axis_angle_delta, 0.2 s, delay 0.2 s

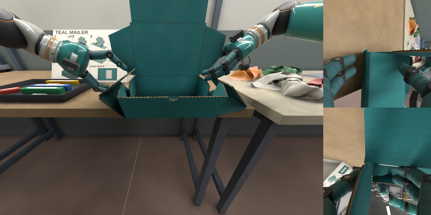R 573 -144 901, 2 81 -58, -99 -8 -15, 50, tips 0 -34 145, 12 33 147, -12 33 147. L 558 150 879, 39 -76 -52, 0 -57 82, 70, tips 0 44 145, 12 -43 146, -12 -43 147. Base. Head 0 28. Camera 190 0 963, 88 0 -47, 0 -100 0

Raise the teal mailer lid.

right position: 0.0 0.0 -0.1; rotation: 0.45 -0.87 0.19 0.1; gripper: 5.0; thumb: 0.0 -0.1 0.1; index: 0.0 0.0 0.0
left position: 0.1 -3.2 0.7; rotation: -0.67 -0.74 -0.09 0.6; gripper: 4.9; thumb: 0.0 -1.5 0.0; index: 0.0 1.5 0.0; middle: 0.0 0.6 0.0
base: 0.0 0.0 0.0
